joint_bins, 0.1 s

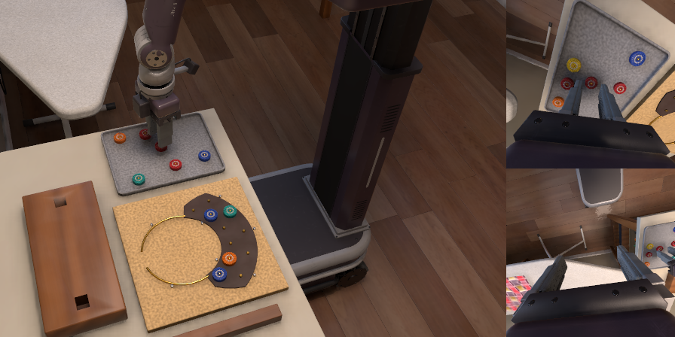R joints -9 26 23 128 0 3 10, 318 -146 234, 0 0 -100, 0 100 0, 94. L joints -7 62 37 66 -1 15 22, 455 143 43, 0 0 -100, -25 97 0, 32. Torso joints 930. Base. Camera 639 991 924, -29 -60 -75, -93 36 7

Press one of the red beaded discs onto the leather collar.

128 128 128 128 128 128 128 255 128 128 128 128 128 128 128 88 128 128 128 128
